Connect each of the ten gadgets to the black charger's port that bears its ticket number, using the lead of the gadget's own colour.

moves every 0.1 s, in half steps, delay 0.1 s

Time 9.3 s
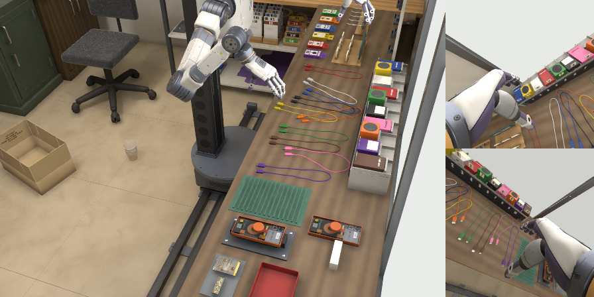C541 R528739589500600500593500463096t515488623i521606624m504606625r487607622l472604602e451748617 L621717672500600500407500537096t515512623i521394624m504394625r487393622l472396602e600679764

hold
Lm500502500
Li498500500m500519499r500511501l500502501
Li496500500m500544485r500542494l502524507
Li495500500m501555462r502563467l506554496
Lm502541456r503551448l507561468
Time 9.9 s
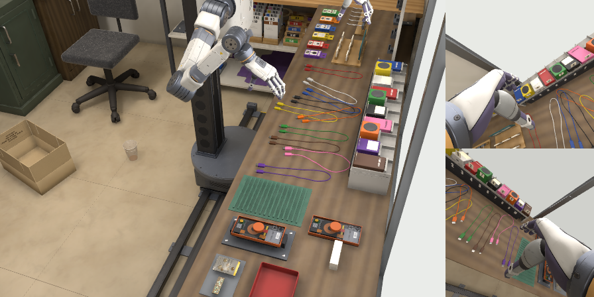C541 R528739589500600500593500463096t515488623i521606624m504606625r487607622l472604602e451748617 L621717672500600500407500537086t515512623i518395624m504428617r487422620l473411608e600679764

Li498500500m502518469l505539455
Lm501504487l501511465
Lm500501494l500499484
Lm500500495r500499495l500499494
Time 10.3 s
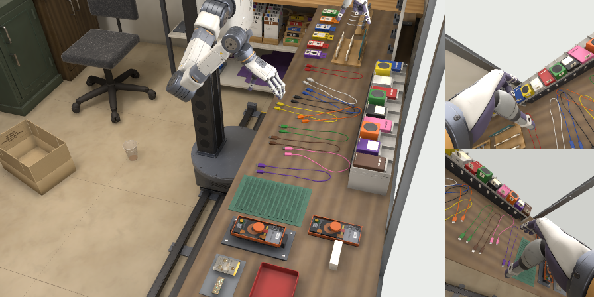C541 R528739589500600500593500463096t515488623i521606624m504606625r487607622l472604602e451748617 L621717672500600500407500537071t515512623i516395624m506456578r490460571l478462564e600679764

R500494500 L500496500l501500497
R500482500e500482500 L500482500e500482500
R500466500e500464500 L500464500r500500499e500464500
R500452500e501452499 L500450500e500452500
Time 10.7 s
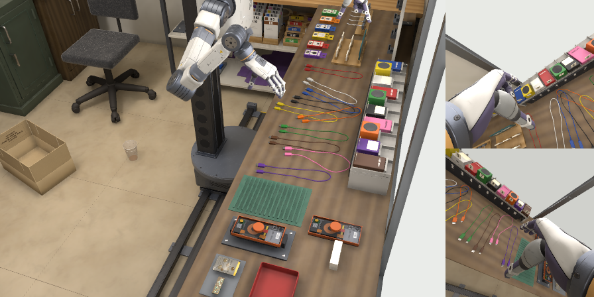C541 R528736589500600500593500463096t515488623i521606624m504606625r487607622l472604602e451746617 L621714672500600500407500537072t515512623i516395624m506456574r490459567l479461560e600678764

R499444501e501448496 L499444501e499450499
R500448500e501450496 L500448500e499452499
R500456500e500458500 L500458500e500458500
R500460500e500460500 L500462500e500460500
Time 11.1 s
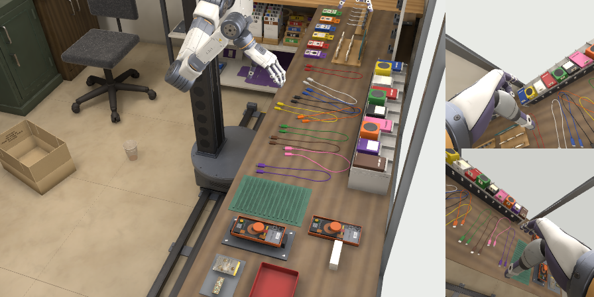C541 R528725589500600500593500463096t515488623i521606624m504606625r487607622l472604602e451736616 L621704672500600500407500537072t515512623i516394624m506456574r490460566l479461560e600667764

R500462500e499462501 L500462500e500460500
R500472500e497468506 L500472500e503464500
L500488500
hold
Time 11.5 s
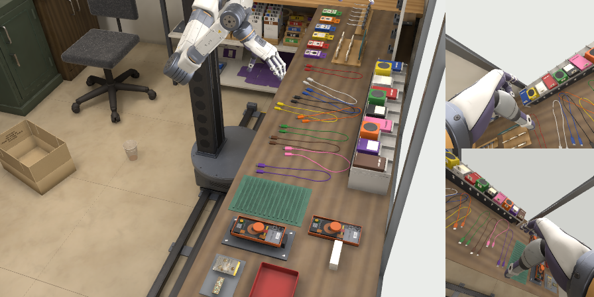C541 R528718589500600500593500463096t515488623i521606624m504606625r487607622l472604602e451728616 L621697672500600500407500537072t515512623i516394624m506456574r490460566l479461560e600659764

hold
hold
hold
hold
hold
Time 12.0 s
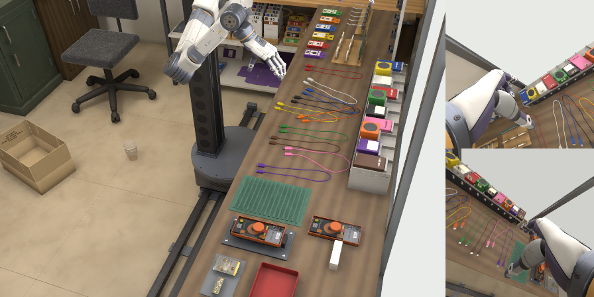C541 R528719589500600500593500463096t515488623i521606624m504606625r487607622l472604602e451728617 L621697672500600500407500537072t515512623i516394624m506456574r490460566l479461560e600659764

L497502497499502501500
L493506496497502506500
L487508496495504512500e505502507
R500500500 L483510495492506515500e505502512
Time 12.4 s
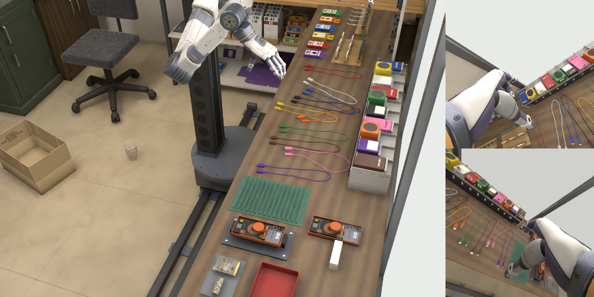C541 R528718589500600500593500463096t515488623i521606624m504606625r487607622l472604602e451728617 L620698671498600499407499538072t515512623i516394624m506456574r490460566l479461560e601659764

L478510494491508519500e506506514
L474512493490508523500e506508514
L468510490486508528500e508506518
L463510488482510529500e510508522
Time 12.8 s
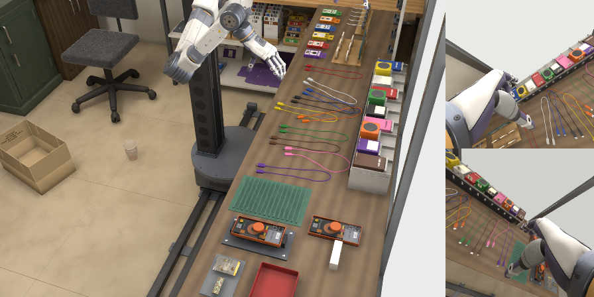C541 R528718589500600500593500463096t515488623i521606624m504606625r487607622l472604602e451727617 L615700670485599493410489543072t515512623i516394624m506456574r490460566l479461560e602660767

L457504488481510534500e510510525
L453498490478510537500e510512525
L451490488474508541500e511514529
L451484488471506544500e512516532
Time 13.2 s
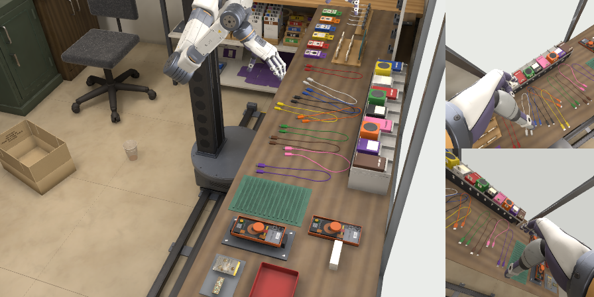C541 R528719589500600500593500463096t515488623i521606624m504606625r487607622l472604602e451727617 L606700667462591482418476551072t515512623i515394624m506456574r490460566l479461560e604662772

L453474490469504547500e512516532
L454462491466502553500e510516536
L460448491463498556500e511518539
L470438495462494554500e511522539
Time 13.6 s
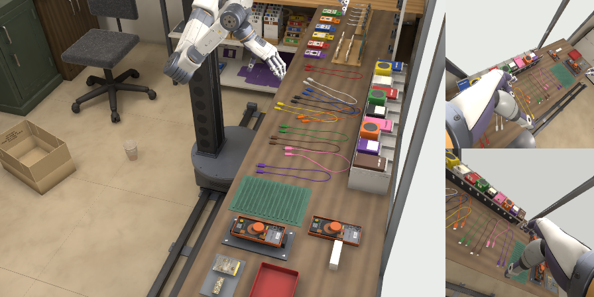C541 R528719589500600500593500463096t515488623i521606624m504606625r487607622l472604602e451727617 L595694664434567466430462561072t515512623i515394624m506456574r490460566l479461560e606665778

L482428500461490556500e509522543
L499422504459486560500e508522545
L517418508459482563500e507524546
L536416514462476566500e505524545
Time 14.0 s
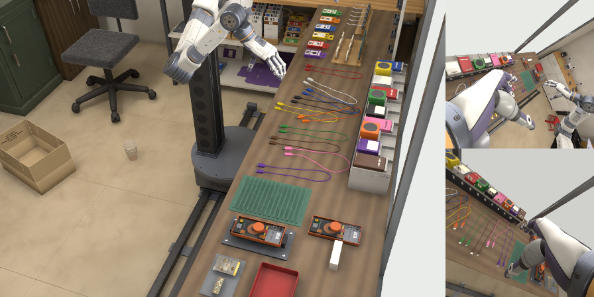C541 R528719589500600500593500463096t515488623i521606624m504606625r487607622l472604602e451727617 L590678663418524448443454568072t515512623i515394624m506456574r490460566l479461560e608669787

L556418521464470567500e504526547
L575426530465466568500e501524552
L594438539470460570500e500526551
L610456545474458571500e498526550
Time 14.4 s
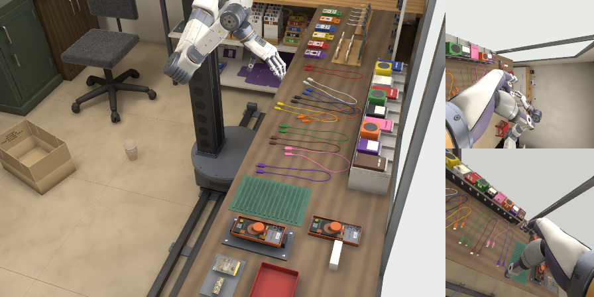C541 R528719589500600500593500463096t515488623i521606624m504606625r487607622l472604602e451728617 L601659666432471432452448571072t515512623i515394624m506456574r490460566l479461560e608673797

L620478554478454572500e496526553
L627502563484452574500
L629530572488450576500e491524551
L625554580496452577500e490526550
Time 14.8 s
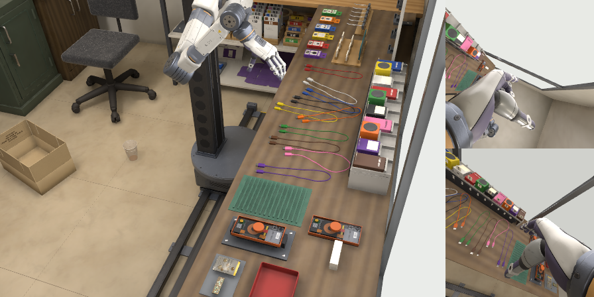C541 R528718589500600500593500463096t515488623i521606624m504606625r487607622l472604602e451727617 L627652677481437425460435565072t515512623i515394624m506456574r490460566l479461560e608678808

L611580583503454575500e487522550
L594600590508454577500e486522549
L573618595514456577500e484522548
L552634601517460580500e480520552
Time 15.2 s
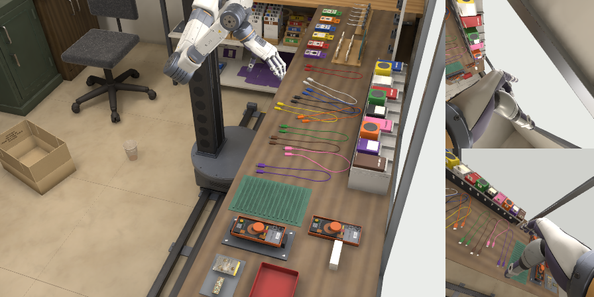C541 R528719589500600500593500463096t515488623i521606624m504606625r487607622l472604602e451728617 L653668695541443429480418554072t515512623i515394624m506456574r490460566l479461560e605683819

L535650617519460584500e476520554
L522666649519452592500e468528568
L512678693520440601500e453530582
L501682732515428603500e438534593
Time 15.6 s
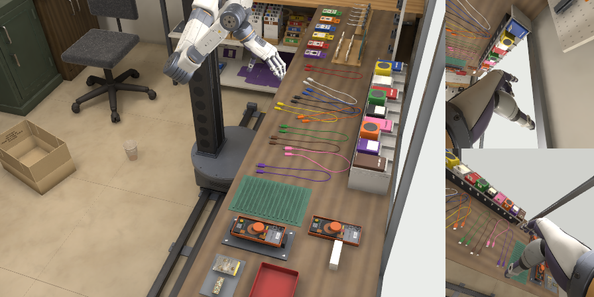C541 R528719589500600500593500463096t515488623i521606624m504606625r487607622l472604602e451727617 L663700720582490444518411542072t515512623i515394624m506456574r490460566l479461560e600688831

L485672750511420599500e430532590
L464662755508416599500e425526583
L443636731502422593500
L426612708498428587500
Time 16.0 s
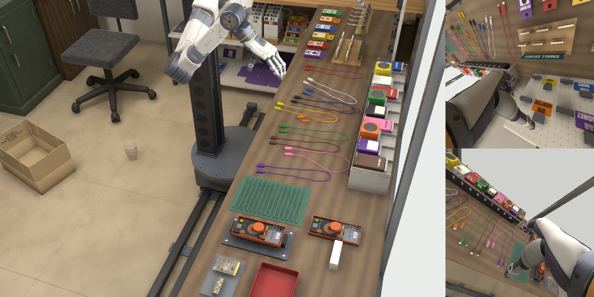C541 R528718590500600500593500463096t515488623i521606624m504606625r487607622l472604602e451727617 L660739771582556492551433555072t515512623i515394624m506456574r490460566l479461560e586694850

L418582681496434577500
L412558663494438570500
L413536642491442561500
L415518625489446554500
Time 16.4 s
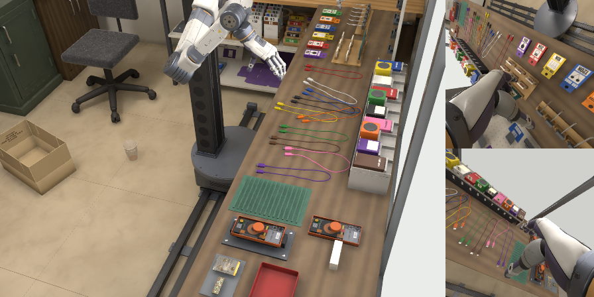C541 R528718589500600500593500463096t515488623i521606624m504606625r487607622l472604602e451727617 L642759811536592519548465581072t515512623i515394624m506456574r490460566l479461560e571694861

L419504608490450547500
L428492592489454542500
L436484580489458536500
L444478568489464530500
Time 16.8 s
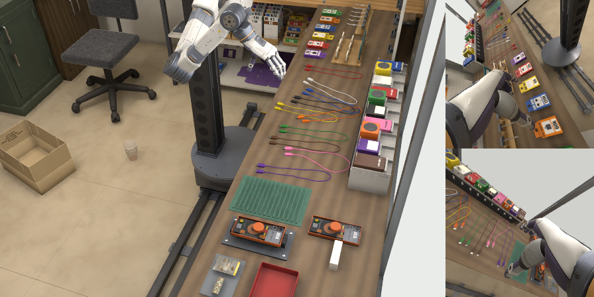C541 R528718590500600500593500463096t515488623i521606624m504606625r487607622l472604602e451727617 L623760834495599516524486596072t515512623i515394624m506456574r490460566l479461560e560689868

L452476559490468523500
L460476550491472519500
L467476543492476517500
L473478533492482515500e485480502
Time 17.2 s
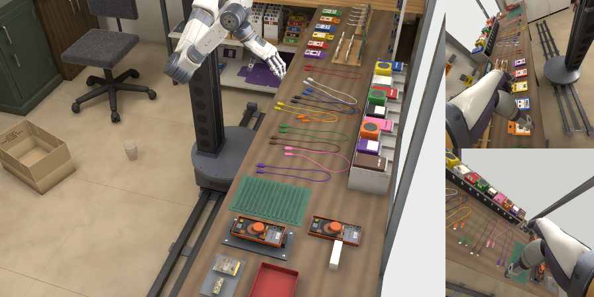C541 R528718589500600500593500463096t515488623i521606624m504606625r487607622l472604602e451727617 L612755847475597505501496600072t515512623i515394624m506456574r490460566l479461560e551685871

L479480527493484510500e486482504
L485486519496488507500e487486502
L492490512
L496496504500498503500
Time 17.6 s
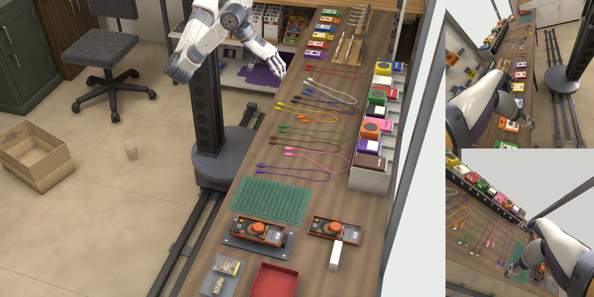C541 R528718589500600500593500463096t515488623i521606624m504606625r487607622l472604602e451727617 L607751852467594497490500599072t515512623i515394624m506456574r490460566l479461560e548682872

hold
L500500500
hold
hold
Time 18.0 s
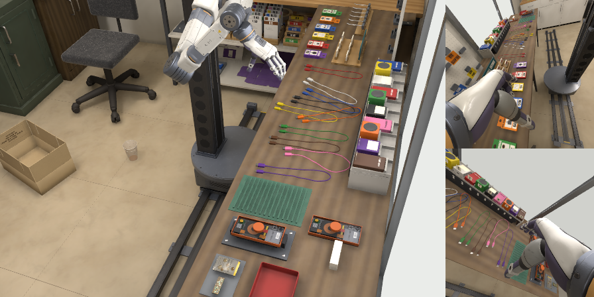C541 R528719589500600500593500463096t515488623i521606624m504606625r487607622l472604602e451727617 L606751853466594496489500599072t515512623i515394624m506456574r490460566l479461560e548681872

R498500538 Lt500494502i500506502
R497498570e488510511 Lt500488501i500511501
R498498560e488504508 Li500512501
Lt500489499i500511496
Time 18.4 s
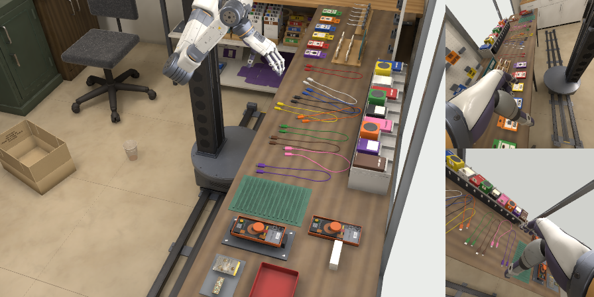C541 R528718598500600500593500463096t515488623i521606624m504606625r487607622l472604602e450729618 L606751853466594496489500599058t515504625i516404626m506456574r490460566l479461560e548681872

Lt500491495i500512489
R500502497 Lt500489489i500513483
Lt501489484i501511487
Lt501491487i501510493
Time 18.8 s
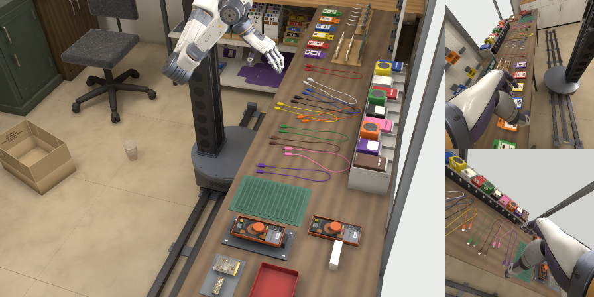C541 R528718599500600500593500463096t515488623i521606624m504606625r487607622l472604602e449729618 L606751853466594496489500599036t516490617i516421612m506456574r490460566l479461560e548681872

Lt501488492i501510498
Lt501490497i501506499
R500498500 Lt500494499i500505500
Lt499499499i500502499l500500499
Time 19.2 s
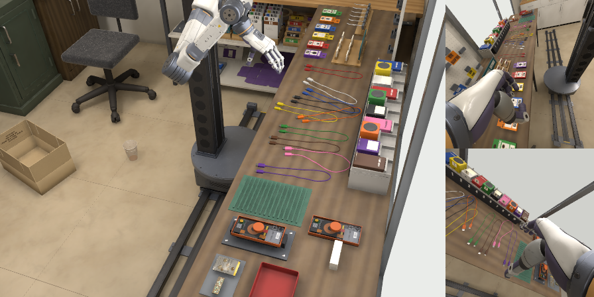C541 R528718599500600500593500463096t515488623i521606624m504606625r487607622l472604602e449729618 L606751853466594496489500599018t517477607i517431608m506456574r490460566l479461560e548681872

Lt500495498i502509496m500500498r500500498l500500498
Lt500498500i500502500m500500501r500500499l500500499
Lt501497500i500500501m500500501r499500500
Lt501497499i500502500m500500501
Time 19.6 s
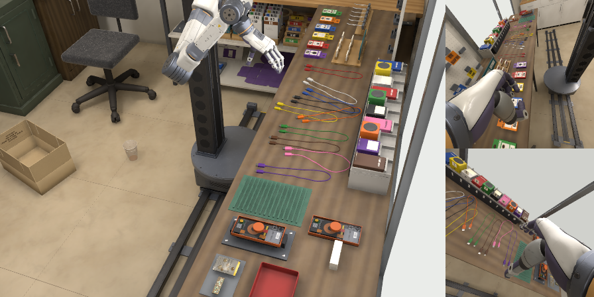C541 R527718599500600500593500463096t515488623i521606624m504606625r487607622l472604602e449729618 L606751853466594496489500599012t517473606i518436606m506456574r490460565l479461559e548681872

Lt501499501i500499501r500500501l500500501 B500497496
Lt500500501 B500489486
B500476471
B501464457
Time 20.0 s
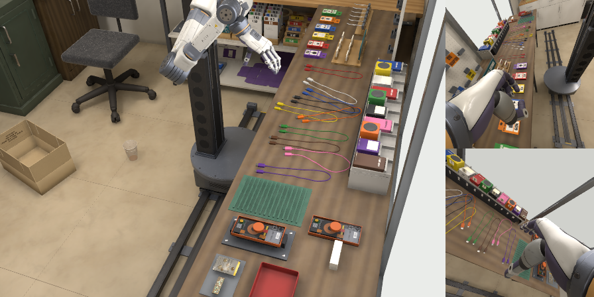C541 R523717597500600499592500460096t515488623i521606624m504606625r487607622l472604602e446729617 L609751848466594497492500600011t518472606i518435608m506456574r490460566l479461560e549681869

B503454445
B505447436
B508443431
B511441429
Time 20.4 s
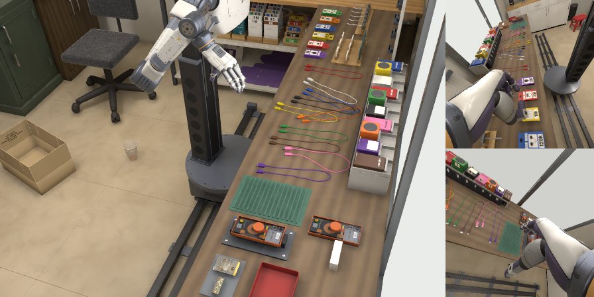C541 R489718572500600500584500445096t515488623i521606624m504606625r487607622l472604602e421729608 L617751804466594503509500600011t517472607i518434608m506456574r490460566l479461560e562682840

B513444431
B515451437
B515459446
B513468457
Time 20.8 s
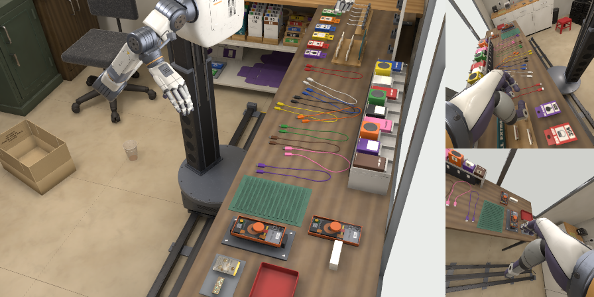C541 R450719550501600500571500429096t515488623i521606624m504606625r487607622l472604602e389729600 L622750752467594511529499596011t517472606i518434608m506456574r490460566l479461560e575682798

R504496508 B510480472
B505492488
hold
hold
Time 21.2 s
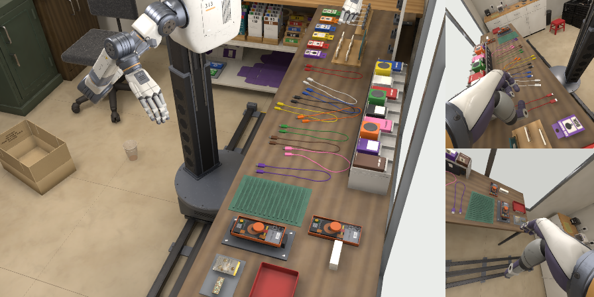C541 R436719544500600500566500425096t515488623i521606624m504606625r487607622l472604602e376729597 L623750733468594513536499593012t517472606i518434608m506456574r490460566l479461560e580682777

hold
hold
hold
B500500500 E504500
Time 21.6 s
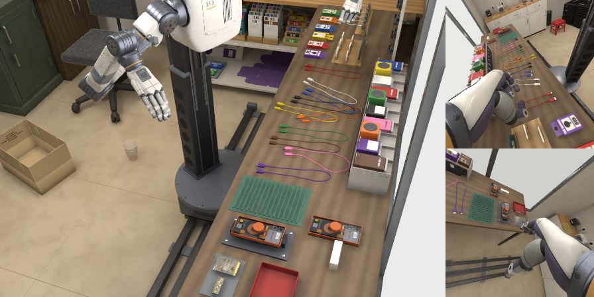C541 R437718545500600500566500425096t515488623i521606624m504606625r487607622l472604602e376729598 L623751735468594512535500594012t517472606i518434608m506456574r490460566l479461560e580681778

E522498
E551496
E584493
E614491
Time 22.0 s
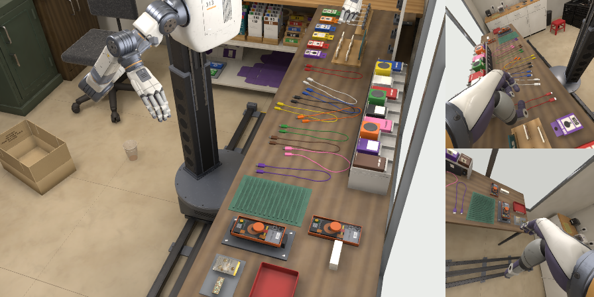C541 R437718545500600500566500425096t515488623i521606624m504606625r487607622l472604602e376729598 L623751735468594512535500594012t517472606i518434608m506456574r490460566l479461560e580681778

E636489
E648489
E648489
E635489
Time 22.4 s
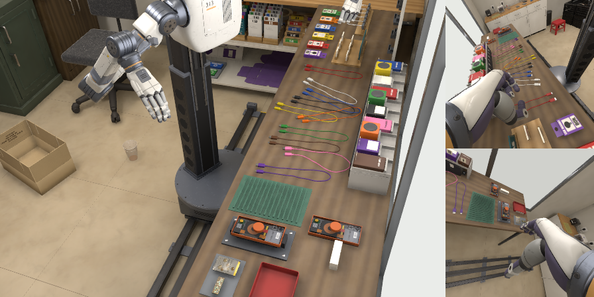C541 R437718545500600500566500425096t515488623i521606624m504606625r487607622l472604602e376729598 L623751734468594512535500594012t517472607i518434608m506456574r490460566l479461560e580681778

E612491
E581493
hold
hold
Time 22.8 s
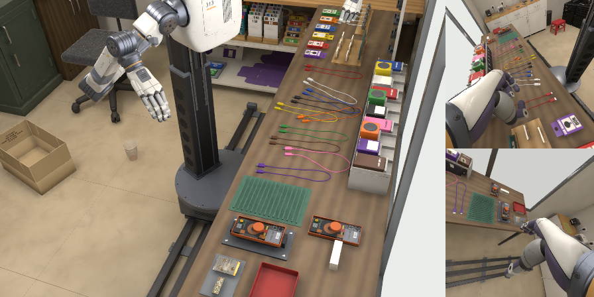C541 R437718545500600500566500425096t515488623i521606624m504606625r487607622l472604602e376729598 L623751735468594512535500594012t517472606i518434608m506456574r490460566l479461560e580681778

hold
hold
hold
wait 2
L487498487
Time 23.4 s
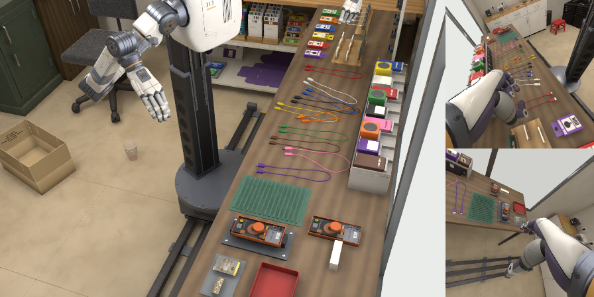C541 R437718545500600500566500425096t515488623i521606624m504606625r487607622l472604602e376729598 L623751735468594512535500594012t517472606i518434608m506456574r490460566l479461560e580681778

L473496471500502500500
L453506449
L437520430500502500500
L416538408500504500500
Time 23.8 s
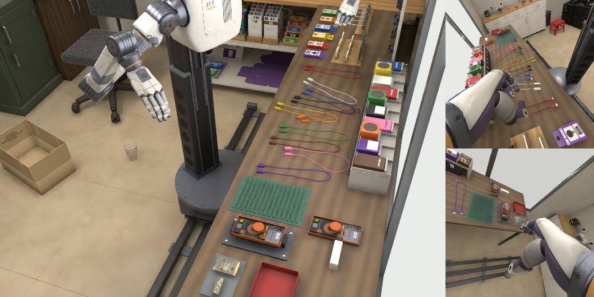C541 R437718545500600500566500425096t515488623i521606624m504606625r487607622l472604602e376729598 L616752727468594513536500593012t517472607i518434608m506456574r490460566l479461560e578680779

L402550391
L396558386500504500500
L396562386
L398566386498504500500
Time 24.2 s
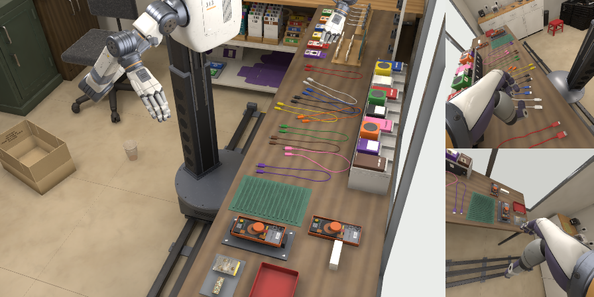C541 R437718545500600500566500425096t515488623i521606624m504606625r487607622l472604602e376729598 L596762705469594515539499592012t517472607i518434608m506456574r490460566l479461560e580681778

L398572388
L400576390498502500500
L403578393498502500500
L405584395498504498500
